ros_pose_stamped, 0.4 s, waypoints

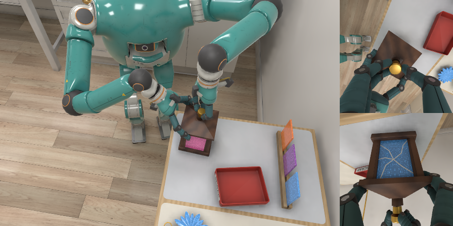R 535 101 905, 29 66 -69, -91 41 1, 110, tips 0 -65 145, 12 60 146, -12 63 147. L 550 130 976, 1 0 -100, 99 11 1, 19, tips 0 18 145, 12 -17 147, -12 -18 147. Base. Camera 1018 -67 1691, -55 11 -83, 17 98 1
right_pose: {position: {x: 0.5347, y: 0.1010, z: 0.9050}, orientation: {x: -0.500, y: 0.772, z: 0.216, w: 0.327}}
right_gripper: {position: 0.1097}
right_thumb: {thumb_x: 0.0000, thumb_y: -0.0651, thumb_z: 0.1454}
right_index: {index_x: 0.0115, index_y: 0.0599, index_z: 0.1463}
right_middle: {middle_x: -0.0115, middle_y: 0.0635, middle_z: 0.1469}
left_pose: {position: {x: 0.5502, y: 0.1297, z: 0.9756}, orientation: {x: 0.668, y: 0.745, z: 0.003, w: 0.002}}
left_gripper: {position: 0.0187}
left_thumb: {thumb_x: 0.0000, thumb_y: 0.0184, thumb_z: 0.1454}
left_index: {index_x: 0.0115, index_y: -0.0171, index_z: 0.1468}
left_middle: {middle_x: -0.0115, middle_y: -0.0178, middle_z: 0.1467}
base: {forward: 0.0000, left: 0.0000, turn_left: 0.000}

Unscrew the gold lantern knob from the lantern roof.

right_pose: {position: {x: 0.5344, y: 0.1012, z: 0.9049}, orientation: {x: -0.501, y: 0.771, z: 0.215, w: 0.329}}
right_gripper: {position: 0.0948}
right_thumb: {thumb_x: 0.0000, thumb_y: -0.0312, thumb_z: 0.1473}
right_index: {index_x: 0.0115, index_y: 0.0375, index_z: 0.1487}
right_middle: {middle_x: -0.0115, middle_y: 0.0341, middle_z: 0.1488}
left_pose: {position: {x: 0.5492, y: 0.1307, z: 0.9766}, orientation: {x: 0.246, y: 0.969, z: 0.003, w: 0.005}}
left_gripper: {position: 0.0038}
left_thumb: {thumb_x: 0.0000, thumb_y: 0.0058, thumb_z: 0.1405}
left_index: {index_x: 0.0115, index_y: -0.0075, index_z: 0.1437}
left_middle: {middle_x: -0.0115, middle_y: -0.0082, middle_z: 0.1437}
base: {forward: 0.0001, left: -0.0001, turn_left: 0.000}
